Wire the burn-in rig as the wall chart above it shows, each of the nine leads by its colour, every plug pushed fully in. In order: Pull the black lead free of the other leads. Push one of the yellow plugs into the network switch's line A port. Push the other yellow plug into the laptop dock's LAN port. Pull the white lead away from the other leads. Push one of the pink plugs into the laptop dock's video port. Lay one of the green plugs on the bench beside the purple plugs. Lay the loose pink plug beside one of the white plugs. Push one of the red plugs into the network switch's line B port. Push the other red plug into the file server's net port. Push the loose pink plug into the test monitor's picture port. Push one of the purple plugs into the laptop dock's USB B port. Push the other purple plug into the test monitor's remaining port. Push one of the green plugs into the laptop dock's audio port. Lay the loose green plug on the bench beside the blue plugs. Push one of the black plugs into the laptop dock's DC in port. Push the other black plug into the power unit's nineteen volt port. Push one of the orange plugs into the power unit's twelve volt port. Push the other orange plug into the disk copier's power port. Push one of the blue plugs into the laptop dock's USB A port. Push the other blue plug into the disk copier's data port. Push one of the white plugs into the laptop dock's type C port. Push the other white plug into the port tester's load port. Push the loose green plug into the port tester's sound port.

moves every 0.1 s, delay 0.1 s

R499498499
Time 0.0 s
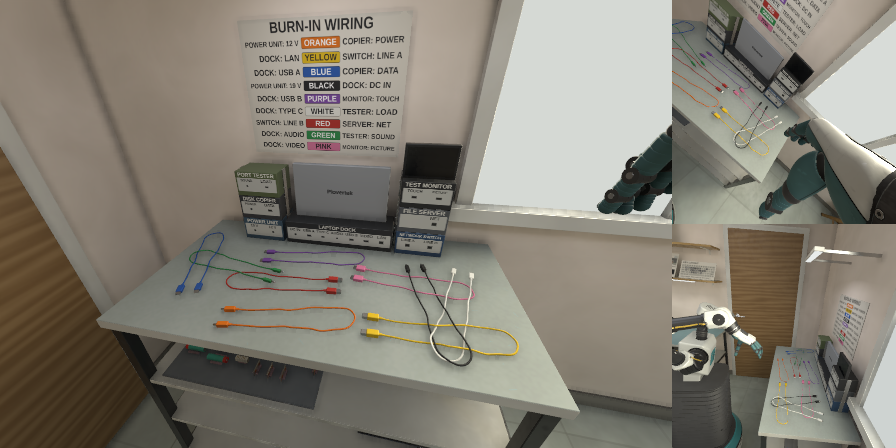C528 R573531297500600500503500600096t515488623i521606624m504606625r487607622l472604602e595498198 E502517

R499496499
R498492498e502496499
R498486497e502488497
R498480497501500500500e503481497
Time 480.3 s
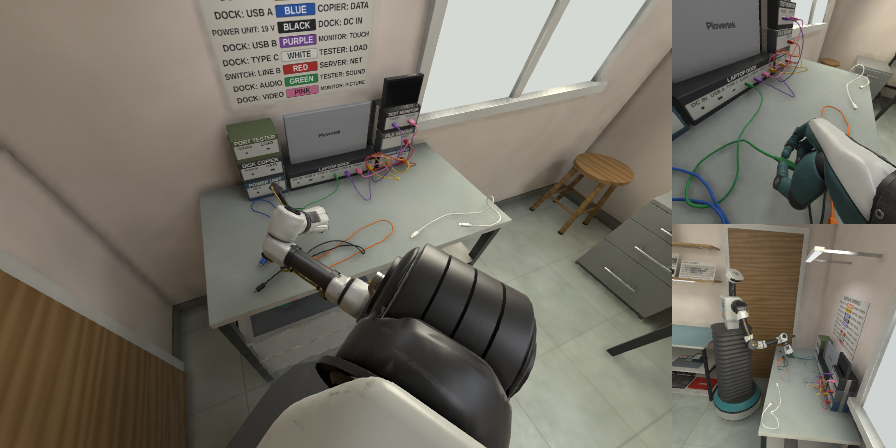C549 R480662388475588540586501551000t518536607i519556608m507545562r490543556l478542551e527630299 E444548

R471519483493512497500
R469520482492512496500
R473519483492511496500
R481516485493510497500
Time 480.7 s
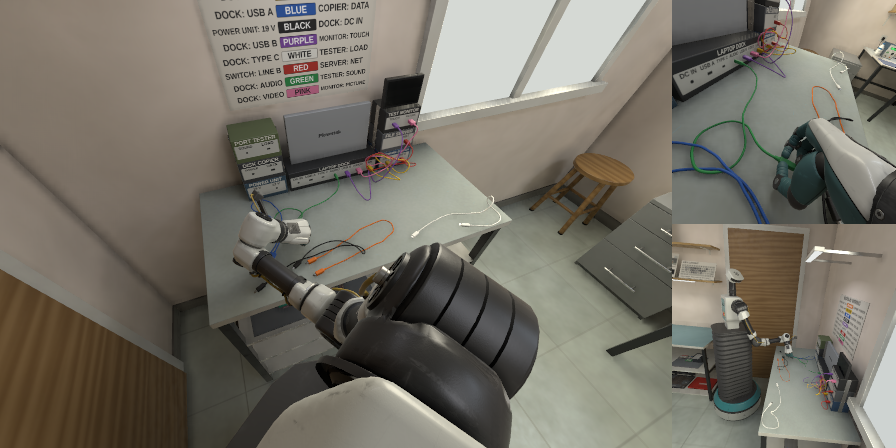C549 R469671381486593534594501535000t518536607i519556608m507545562r490543556l478542551e508630296 E444548

R490512488495507498500i504480484
R496508491497505498500t502515491i503484489
R500503494t501505498i501494497
R500500497t500499500i500501500
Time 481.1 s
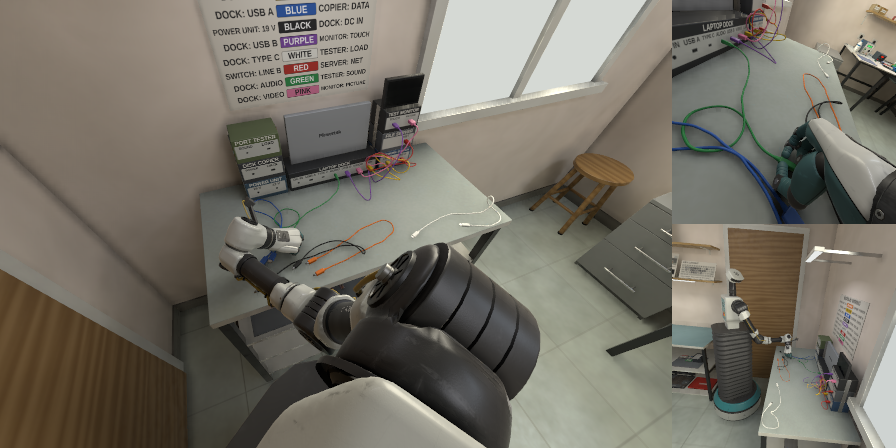C549 R465676377493596529597500526000t519536607i519556608m507545562r490543556l478542551e498627296 E444548

Rt500497500i500503500
Rt500494501i500506500
Rt499493500i499508499m500499505r500498503l501498503
Rt499497499i499505499m500498507r500497504l501497504
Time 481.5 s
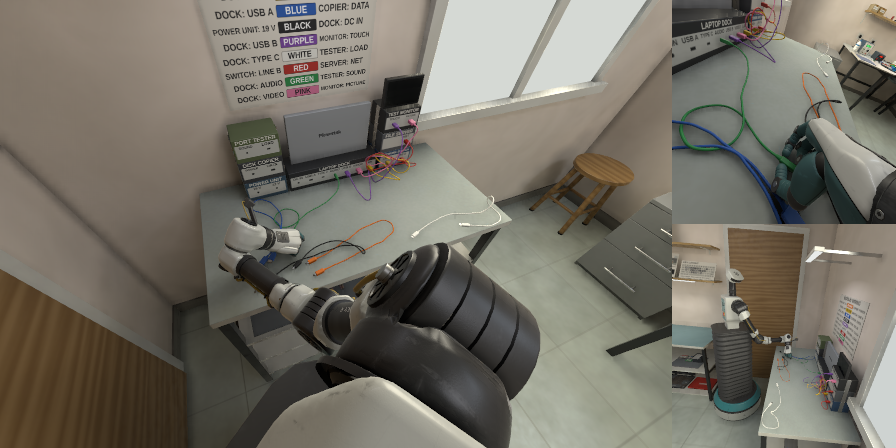C549 R465676376493596529597500526007t519531607i519561608m507545563r490543556l478542551e497627296 E444548

Rt499500499m500499509r500498506l500499503
Rl500499502
Rt500501500i500499500m499501504l500500502
R500497499r500500502
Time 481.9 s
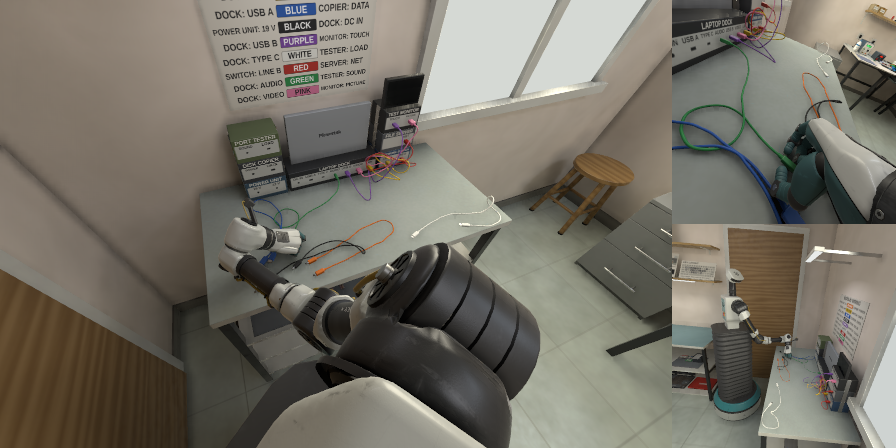C549 R465676376493596529597500526009t518530606i518564607m507543572r490540562l478540555e497627296 E444548

R500494499r500500502l500500502
R501491498m500500501r500500502
R502488494r500500502l500500502
R503487490
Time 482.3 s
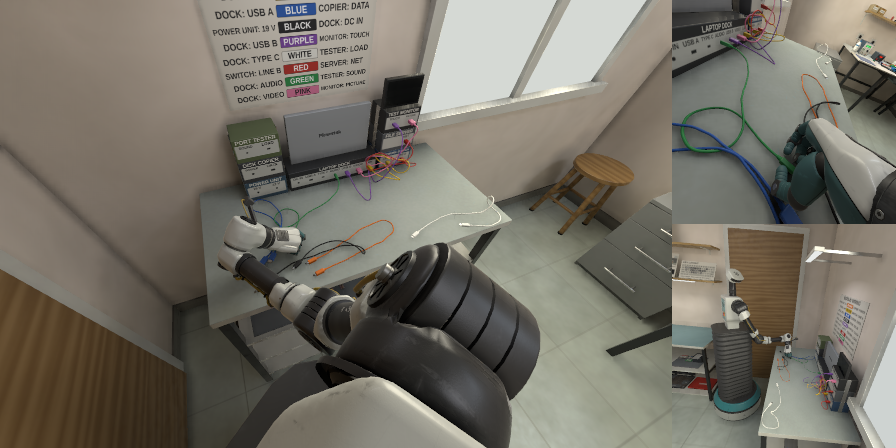C549 R466674376493596529597500526008t518530606i518564608m506543574r490540565l478540558e498627296 E444548

R503487487
R503488487
R502491491l501499501
hold
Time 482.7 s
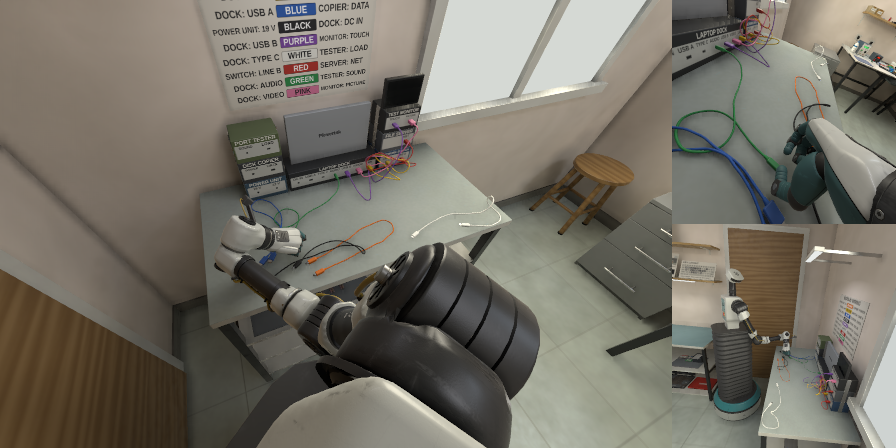C549 R467669372493595529597500526008t518530606i518564608m506543574r490540566l478540559e500629293 E444548

hold
hold
R501499499500496501500t500499500i500501500
R502499499499492502500
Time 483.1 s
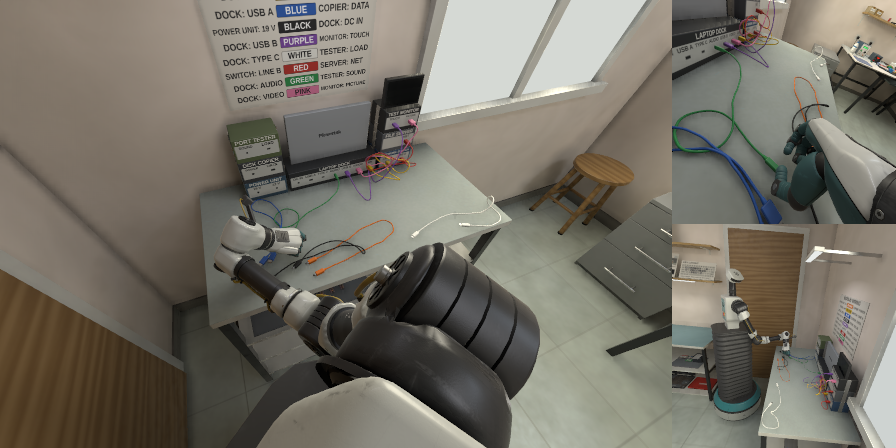C549 R467669371492596529596500526008t518530606i518564608m506543574r490540566l479539560e500630293 E444548

R503499498499487503500
R504498498499481504500
R505499498499475505500
R506499498499472505500
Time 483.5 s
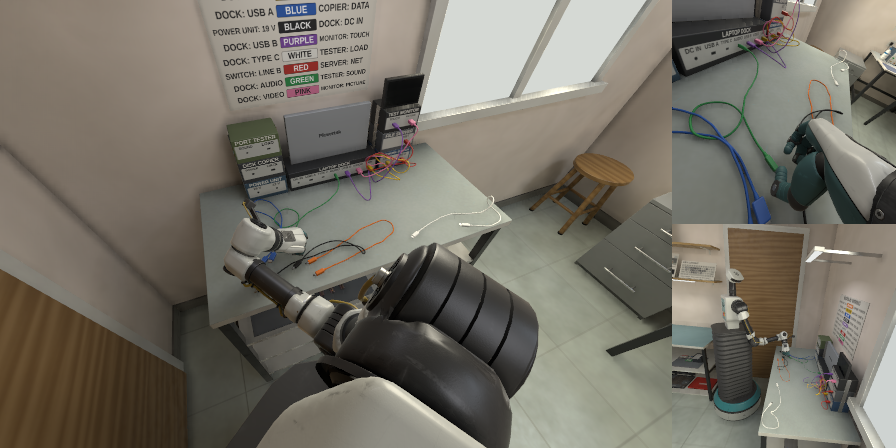C549 R468669371482595524588505547010t518529606i518565608m506543574r490540566l479539560e507632290 E444548

R506499497499470506500
R505499497500470506500
R505499497500470505500
R505499497500470505500
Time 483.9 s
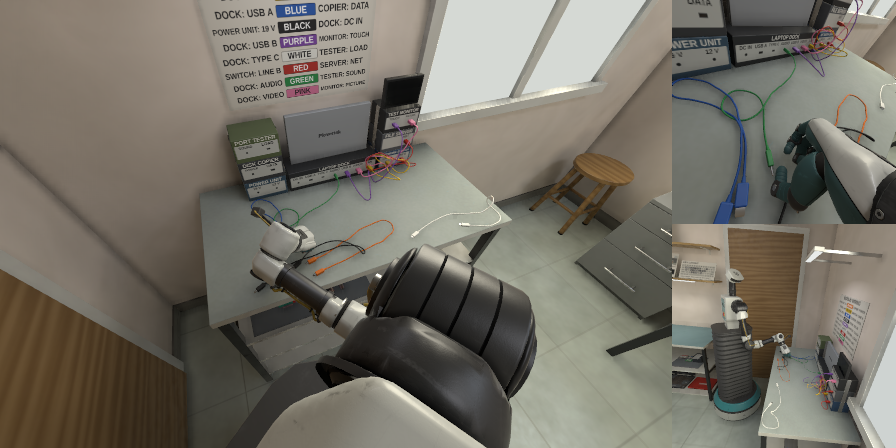C549 R469670370466594511559511580010t518529606i518565608m506543574r490540566l479539560e526634288 E444548

R505499497499470505500
R505499498499471505500
R504499498500470505500
R504499497500470505500
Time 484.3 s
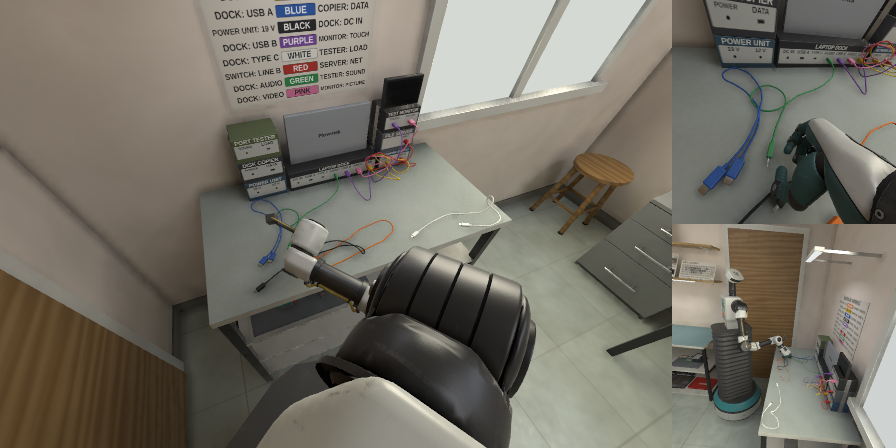C549 R471670368459591494519515597010t518529606i518565608m506543574r490540566l479539560e546629294 E444548

R505498497500470505500
R505498497501470505500
R505498497501470505500
R506499497502471505500
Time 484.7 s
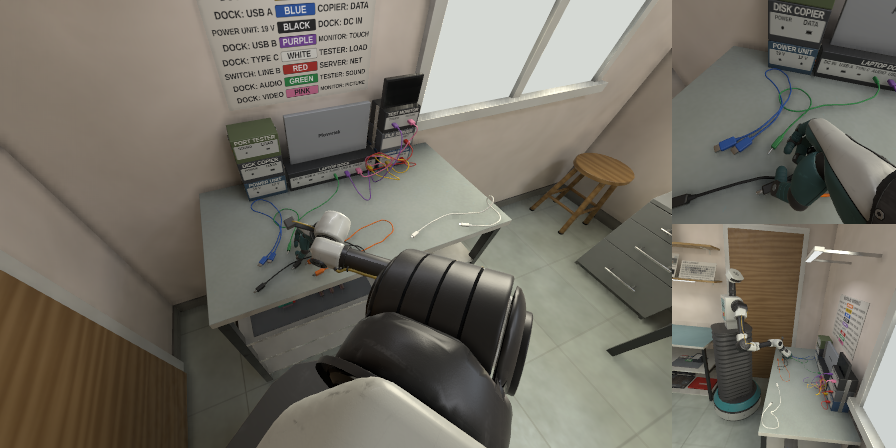C549 R472670366460588476473514595010t518529606i518565608m506543574r490540566l479539560e562617304 E444548

R506498498503471506500
R506498497503472506500
R505497497504477505500
R505498497504482504500
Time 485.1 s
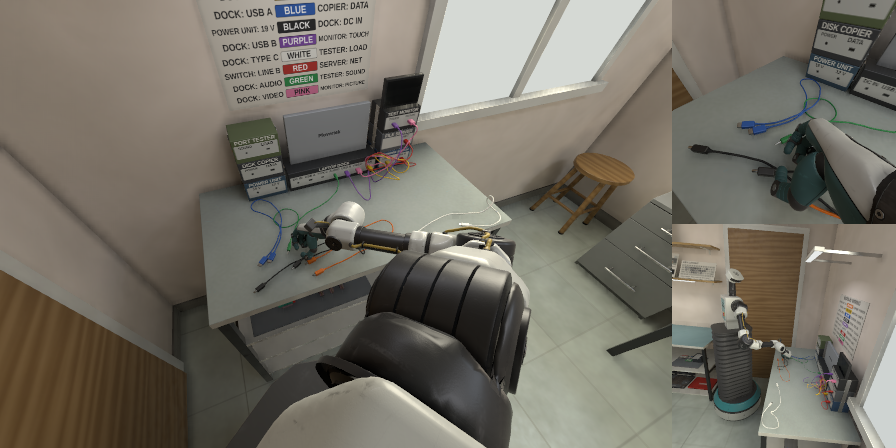C549 R475669364465587464436506577010t518529606i518565608m506543574r490540566l479539560e569603315 E444548

R504498497503487503500
R502497498502491502500
hold
hold
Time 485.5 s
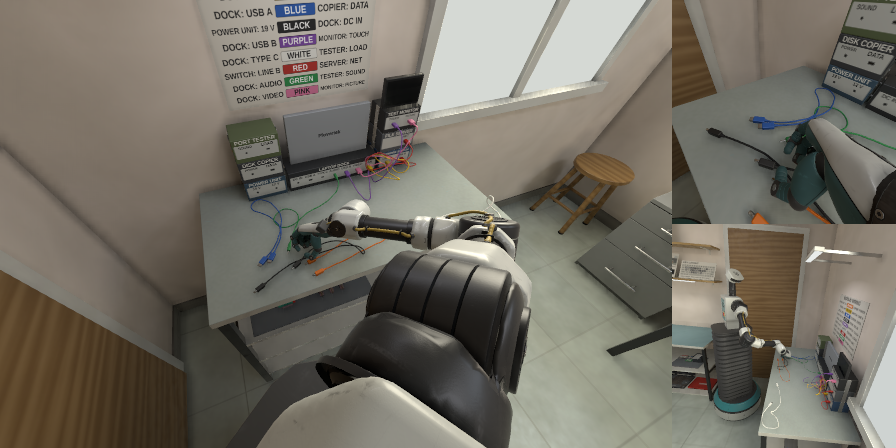C549 R477669363468587462424500565010t518529606i518565608m506543574r490540566l479539560e570597320 E444548

R499499499500500500500
hold
hold
R493504492500498500500
R488510486500497500500
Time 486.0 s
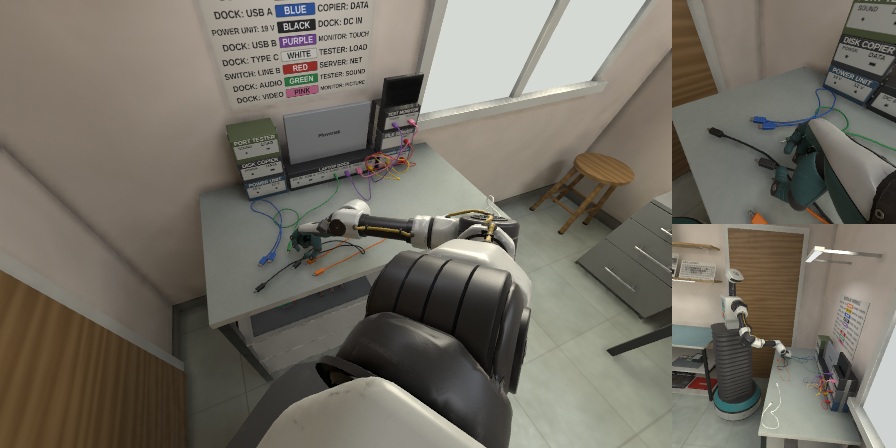C549 R477669363468587462423500564010t518529606i518565608m506543574r490540566l479539560e570597320 E444548

R490513487
R495511494
R498508497
R499505499
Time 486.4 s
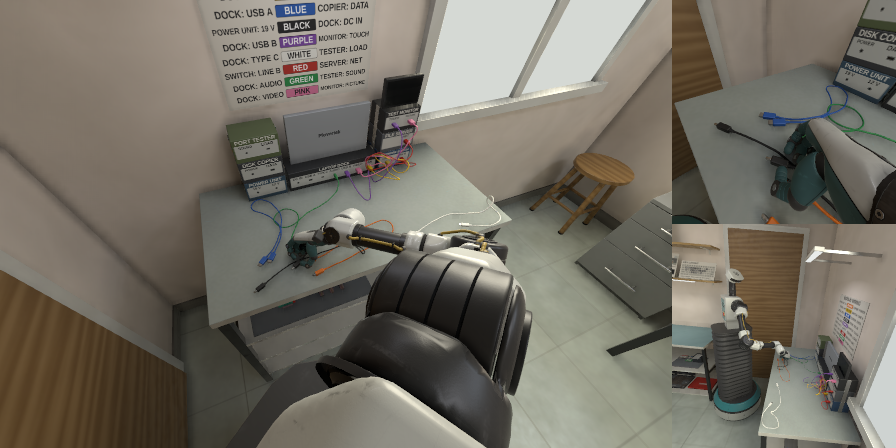C549 R474675359469587461422500562010t518529606i518565608m506543574r490540566l479539560e567606315 E444548

hold
hold
R499499499
Rt500505500i500495500
hold
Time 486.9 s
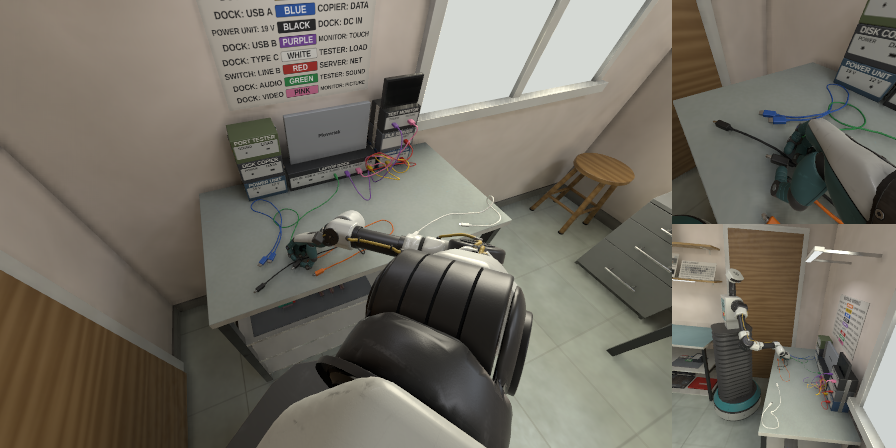C549 R473676359469587461422500562009t518530606i518564608m506543574r490540566l479539560e566607314 E444548

Ri500495500
Ri501495500
Rt500501500i501495500
Rt500498500i500499500
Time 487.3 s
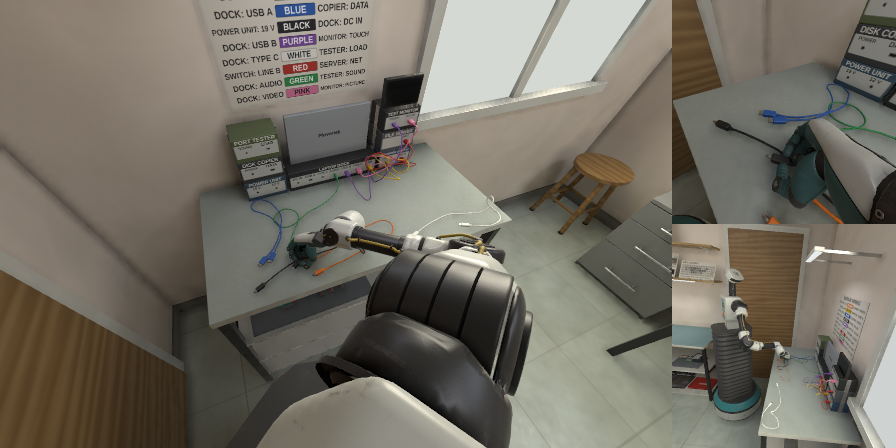C549 R473676359469587461422500562002t518534607i519559608m506543574r490540566l479539560e566607314 E444548

Rt500507496i501492495m500500499r500500499l500500499
Rt502516491i503484490m500500497r500500497l500500497
Rt502521487i504481486l501500497
Rm500500497r500500497
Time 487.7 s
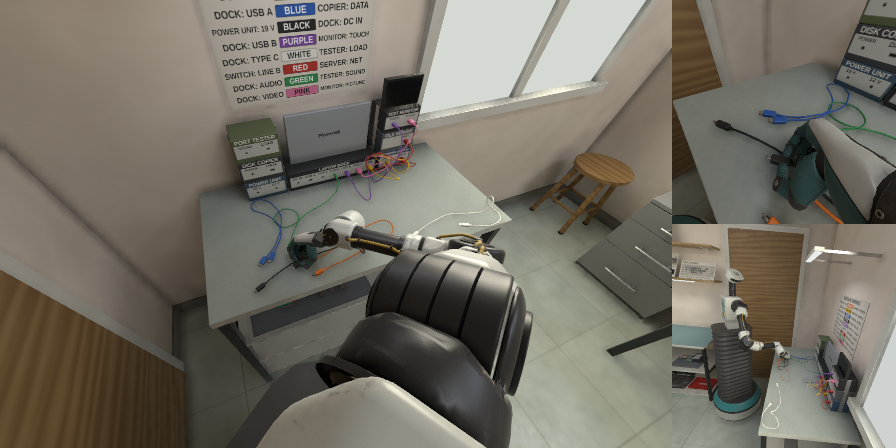C549 R474676359469587461422500562001t518534606i519557608m506543572r490540564l479539558e566607314 E444548

Rt502521487i504480486m500500497r500500497l501501497
Rm500500497
R499497499m500500497r500500497l500500498
R499496499t503521486i504479485m500500497r500500497l500500498
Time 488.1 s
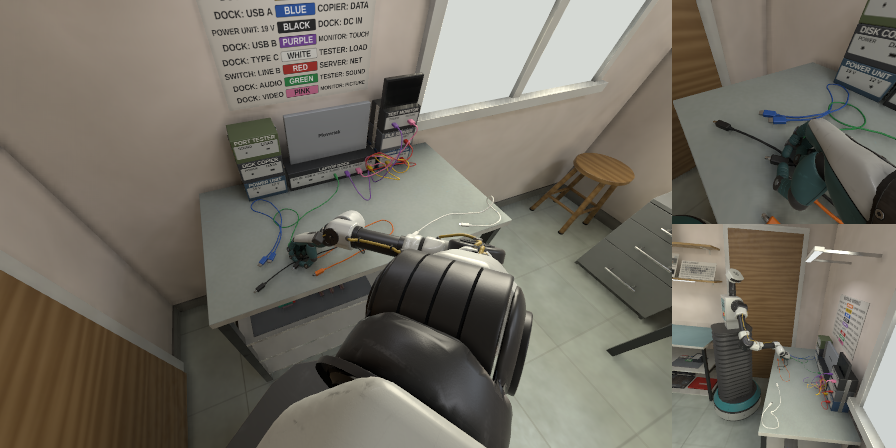C549 R473676359469587461422500562001t518535606i519557608m506543568r490540561l479540554e566607314 E444548

R499493499
R499491499m500500497r500501498l500501498
R499492499500499500500
R499495499
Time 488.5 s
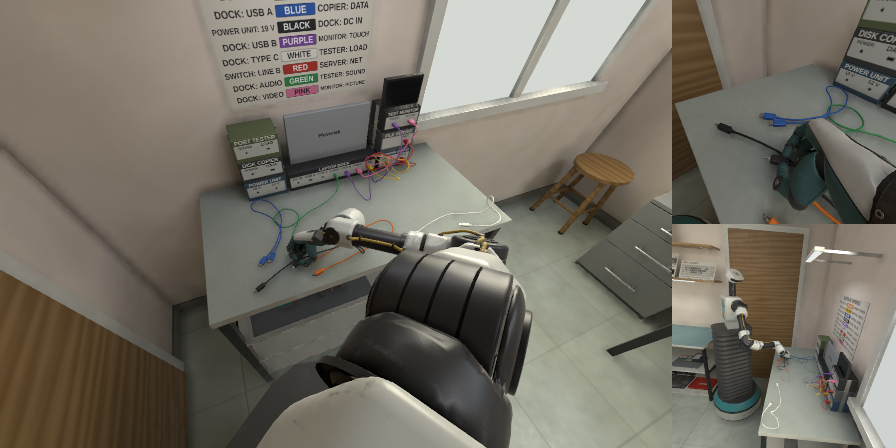C549 R473674359469587461422500562001t518535607i519557609m506544565r491540558l479540552e567606315 E444548

Rm500501499r499501499l500501499
hold
hold
R499491500500502499500m500501499r500501499
R499482502499505498500
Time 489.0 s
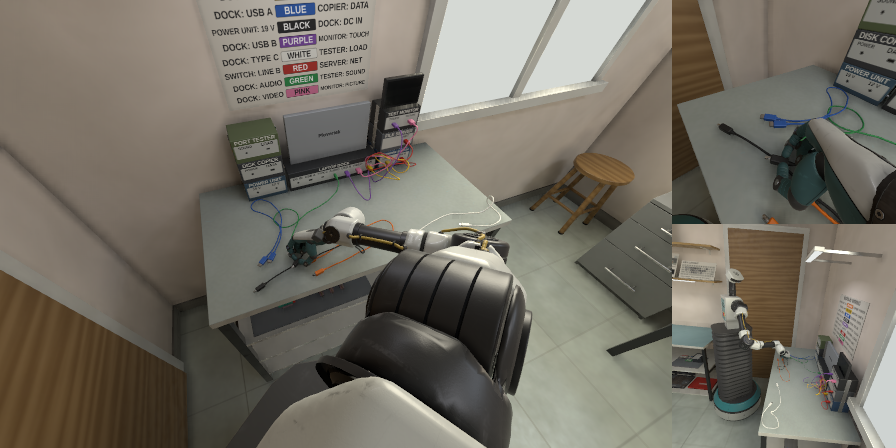C549 R473673359469587461422500562001t518535607i519557609m506545563r490541557l478541551e567605315 E444548

R498472505498509498500
R495466508498513497500
R493469513498519497500
R491477517499524499500
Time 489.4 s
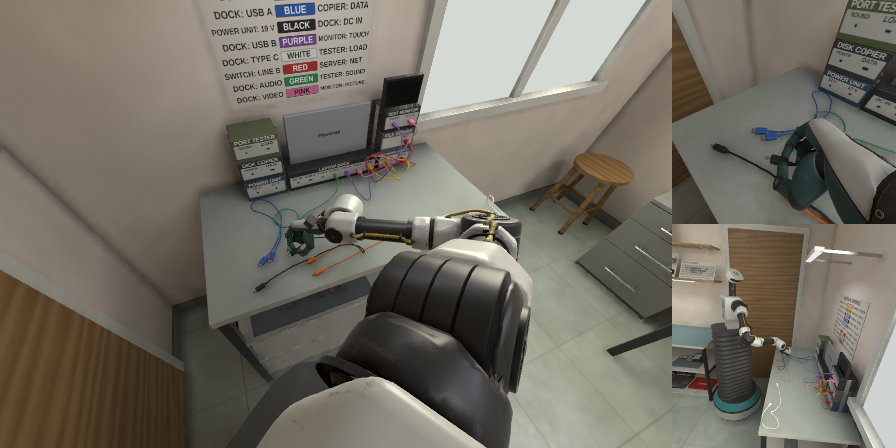C549 R472661362467587464432504573002t518535607i519557609m506545562r490542556l478541551e571596320 E444548

R491488519500527500500
R492495519501528500500
R493500519501528501500
R493503519502527501500
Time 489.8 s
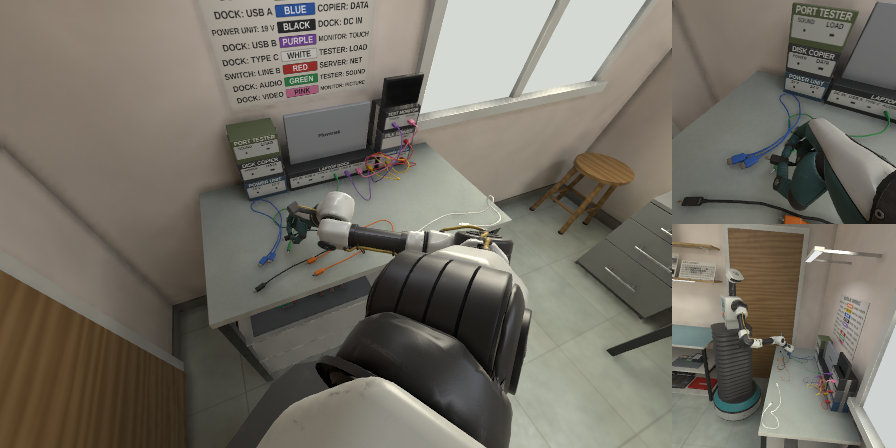C549 R469657371456587479465504594001t518535607i519557609m506545562r490542556l478541551e568603316 E444548

R492504518502526500500
R492504517502526500500
R494504514502523500500
R495504511502518500500
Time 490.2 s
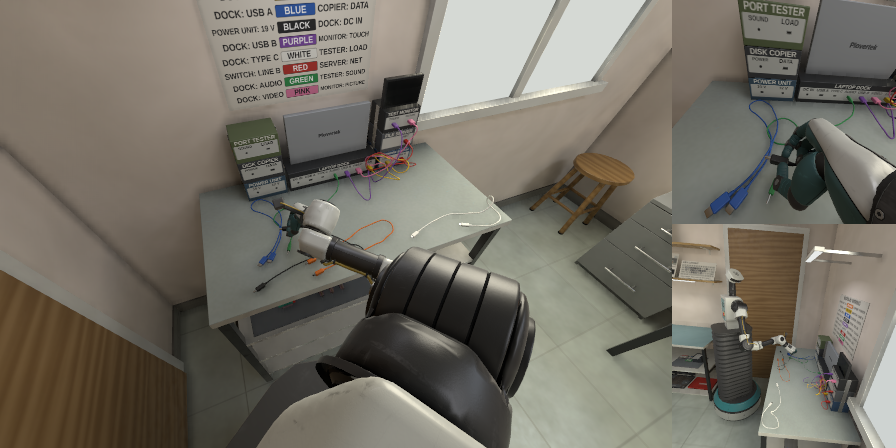C549 R466658380450587500502502600001t518535607i519557609m506545562r490542556l478541551e555619306 E444548

R496503507502513500500
R497501504501509500500
R498500501
hold
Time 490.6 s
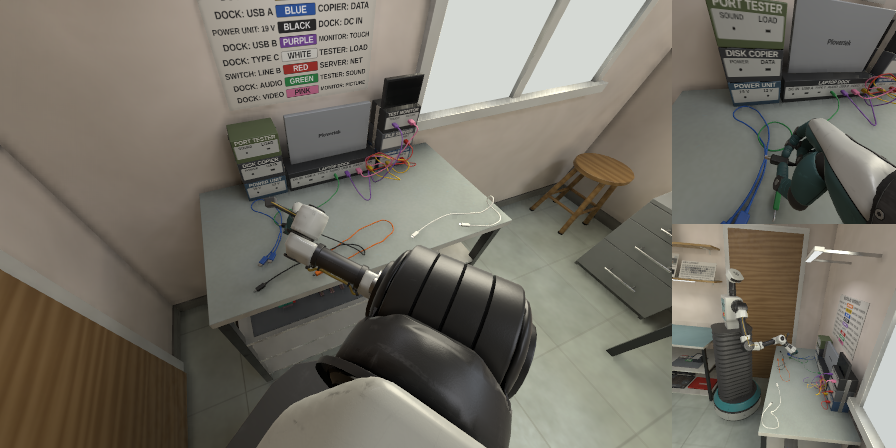C549 R465659383451587509518500598001t518535607i519557609m506545562r490542556l478541551e546626301 E444548

hold
hold
B503499498
B511494491
B523487482
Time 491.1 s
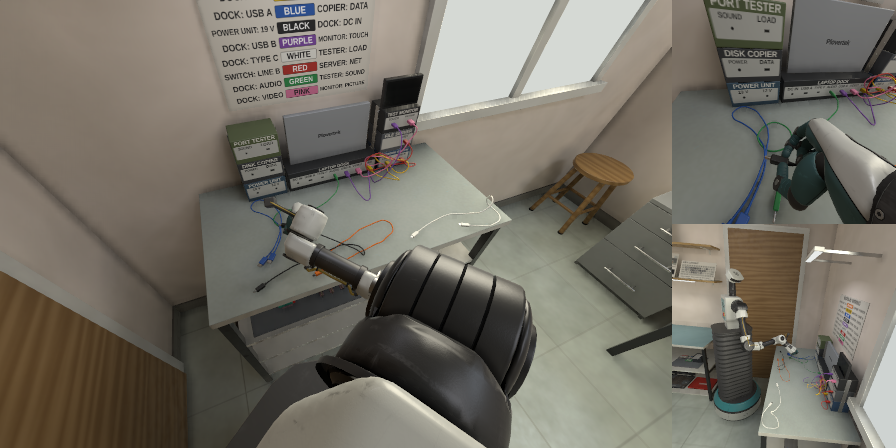C549 R465659383451587510519500598002t518535607i519557609m506545562r490542556l478541551e544626302 E444548

B533481474
B539478469
B541477467
B539478469
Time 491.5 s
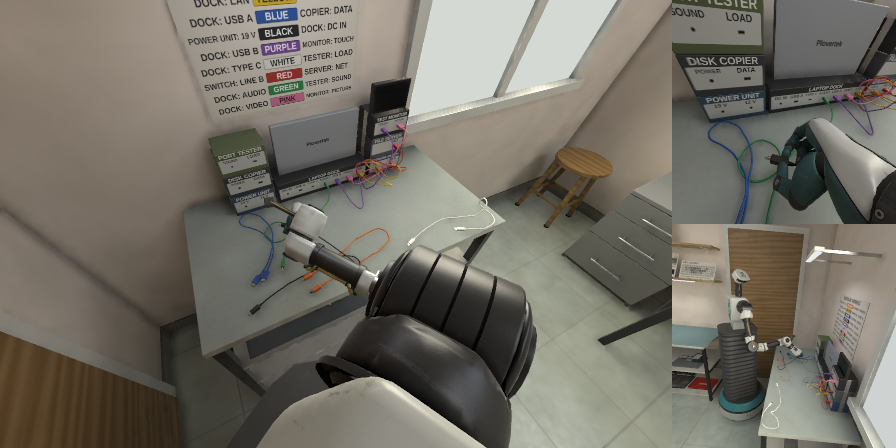C549 R465660384451587509519500598002t518535607i519557609m506545562r490542556l478541551e545626300 E444548

B532482474
B522488482
B510494491
R502496496
